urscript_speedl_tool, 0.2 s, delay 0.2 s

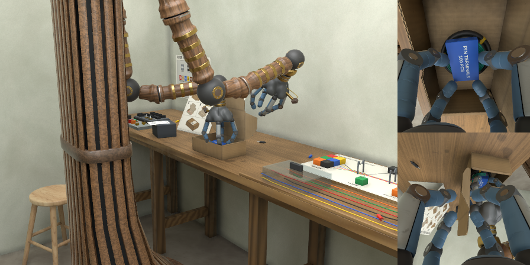R 279 364 1983, -42 81 42, -91 -39 -16, 44, tips 0 -32 179, 32 0 179, 0 32 179, -32 0 179. L 97 539 2043, 3 100 2, 15 -2 99, 60, tips 0 47 178, 44 -4 177, -1 -32 173, -34 3 174. Base. Camera 594, 0 23 97, 100 1 0

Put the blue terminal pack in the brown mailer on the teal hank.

speedl(in_tool([0.000, 0.000, 0.000, 0.00, 0.00, 0.00]), a=5) # right
rq_move(197) # right
set_thumb([0.000, 0.000, 0.000]) # right
set_index([0.000, 0.000, 0.000]) # right
set_middle([0.000, 0.000, 0.000]) # right
set_ring([0.000, 0.000, 0.000]) # right
speedl(in_tool([0.000, 0.000, 0.000, 0.00, 0.00, 0.00]), a=5) # left
rq_move(141) # left
set_thumb([0.000, 0.050, 0.001]) # left
set_index([0.060, 0.011, 0.001]) # left
set_middle([0.005, -0.089, 0.018]) # left
set_ring([-0.078, -0.011, 0.015]) # left
set_base([0.000, 0.000, 0.00])
